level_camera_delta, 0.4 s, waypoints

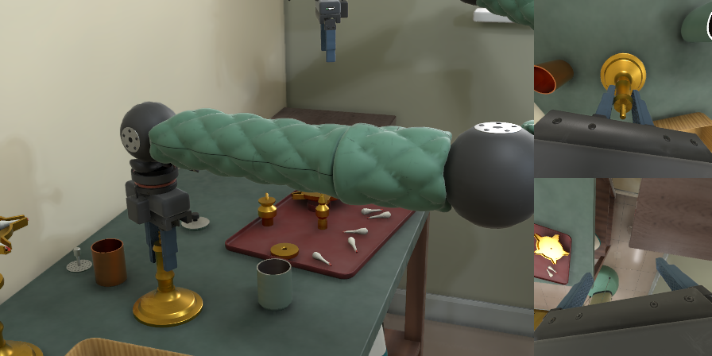R 128 379 1718, 0 100 0, -3 0 100, 110. L -182 546 1035, 0 100 0, 65 1 -76, 28. Camera 1457, -1 37 93, 100 4 0

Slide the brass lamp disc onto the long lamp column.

R501499500500500500500 L501496501500501500510
